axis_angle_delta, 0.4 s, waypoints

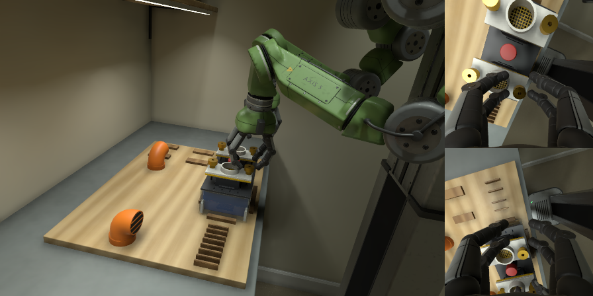R 301 -125 176, -3 -10 -99, -98 22 1, 33, tips 18 -24 147, 18 24 147, -18 25 147, -18 -25 147. L 314 47 159, 5 -15 -99, -94 -35 1, 33, tips 18 24 147, 18 -25 146, -18 -25 146, -18 24 147. Base. Camera 277 735 473, 14 -91 -39, -98 -19 10

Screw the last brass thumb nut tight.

right position: 0.0 0.0 0.0; gripper: 3.2; thumb: 0.0 0.0 0.0; index: 0.0 0.1 0.0; middle: 0.0 0.0 0.0; ring: 0.0 0.0 0.0
left position: 0.0 -0.1 0.0; rotation: 0.73 -0.67 0.14 0.7; gripper: 1.8; thumb: 0.0 -0.9 0.0; index: 0.0 0.8 0.0; middle: 0.0 0.7 0.0; ring: 0.0 -0.8 0.0
base: 0.0 0.0 0.0
